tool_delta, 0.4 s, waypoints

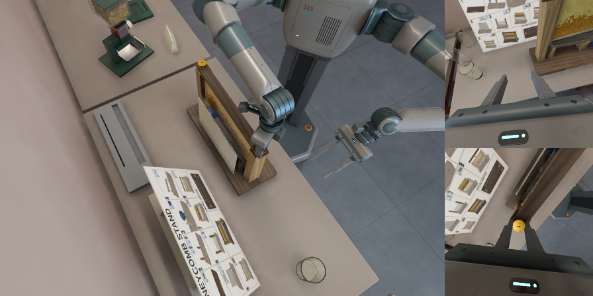R 142 840 393, 0 100 0, 56 0 83, 31. L 365 941 371, -62 72 -31, -40 4 91, 66. Base. Camera 1178, 1 91 42, 100 -1 0

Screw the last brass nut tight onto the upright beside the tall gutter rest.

R500500500499500464512 L500500500500500500500 B500500500
